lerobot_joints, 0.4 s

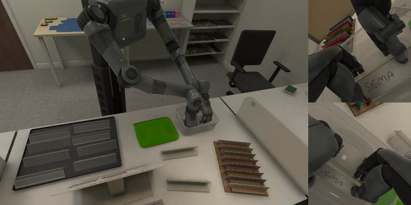R joints 47 15 -63 59 50 -71 90, 571 -9 47, -43 40 -81, 64 -49 -59, 20, tips 17 27 124, 25 62 124, 6 64 125, -13 41 61. L joints 32 19 -46 65 36 -39 1, 629 62 40, 1 -1 -100, -79 61 -1, 61, tips 17 16 121, 25 -62 125, 6 -62 125, -14 -62 121. Torso joints 769. Base. Camera 738 -714 814, -38 63 -68, 82 57 7
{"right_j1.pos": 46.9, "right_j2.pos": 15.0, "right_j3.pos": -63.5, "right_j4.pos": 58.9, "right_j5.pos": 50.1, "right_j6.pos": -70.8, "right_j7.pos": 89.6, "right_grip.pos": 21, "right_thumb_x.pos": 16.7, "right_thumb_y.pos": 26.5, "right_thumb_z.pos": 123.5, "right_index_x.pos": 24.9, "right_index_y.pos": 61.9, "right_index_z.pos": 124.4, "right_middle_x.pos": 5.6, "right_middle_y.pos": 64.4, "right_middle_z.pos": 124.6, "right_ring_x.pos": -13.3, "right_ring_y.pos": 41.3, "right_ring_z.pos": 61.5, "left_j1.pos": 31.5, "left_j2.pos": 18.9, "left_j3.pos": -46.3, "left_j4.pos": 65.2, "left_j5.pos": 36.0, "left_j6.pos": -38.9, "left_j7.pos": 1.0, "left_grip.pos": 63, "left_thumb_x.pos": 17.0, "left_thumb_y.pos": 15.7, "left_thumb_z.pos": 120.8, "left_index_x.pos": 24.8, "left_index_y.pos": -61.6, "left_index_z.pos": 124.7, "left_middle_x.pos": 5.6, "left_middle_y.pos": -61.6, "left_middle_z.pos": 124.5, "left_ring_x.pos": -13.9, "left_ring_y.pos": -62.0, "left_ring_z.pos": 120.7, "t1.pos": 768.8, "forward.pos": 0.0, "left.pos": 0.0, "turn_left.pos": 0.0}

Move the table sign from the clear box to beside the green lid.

{"right_j1.pos": 46.9, "right_j2.pos": 14.9, "right_j3.pos": -63.4, "right_j4.pos": 58.5, "right_j5.pos": 50.2, "right_j6.pos": -70.6, "right_j7.pos": 89.3, "right_grip.pos": 5, "right_thumb_x.pos": 17.5, "right_thumb_y.pos": 34.4, "right_thumb_z.pos": 121.9, "right_index_x.pos": 24.9, "right_index_y.pos": 58.9, "right_index_z.pos": 123.9, "right_middle_x.pos": 5.6, "right_middle_y.pos": 62.3, "right_middle_z.pos": 123.6, "right_ring_x.pos": -13.2, "right_ring_y.pos": 41.4, "right_ring_z.pos": 61.5, "left_j1.pos": 32.9, "left_j2.pos": 18.0, "left_j3.pos": -47.1, "left_j4.pos": 62.9, "left_j5.pos": 37.3, "left_j6.pos": -39.7, "left_j7.pos": -0.1, "left_grip.pos": 63, "left_thumb_x.pos": 17.1, "left_thumb_y.pos": 15.8, "left_thumb_z.pos": 121.2, "left_index_x.pos": 25.1, "left_index_y.pos": -61.1, "left_index_z.pos": 125.1, "left_middle_x.pos": 5.6, "left_middle_y.pos": -61.6, "left_middle_z.pos": 124.5, "left_ring_x.pos": -14.3, "left_ring_y.pos": -61.8, "left_ring_z.pos": 120.7, "t1.pos": 768.7, "forward.pos": 0.0, "left.pos": 0.0, "turn_left.pos": 0.0}
